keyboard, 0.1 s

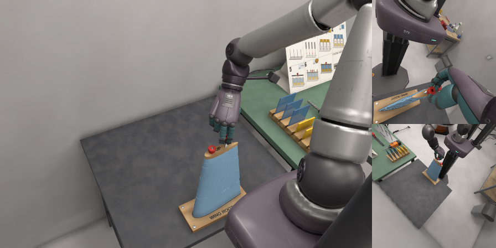R 146 650 606, 0 100 0, -28 0 -96, 13, tips 15 33 124, 24 63 125, 7 60 125, -10 43 56, -22 42 51. Base. Camera 1041, 3 71 71, 100 -4 0

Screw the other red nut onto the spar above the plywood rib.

> f2 x13
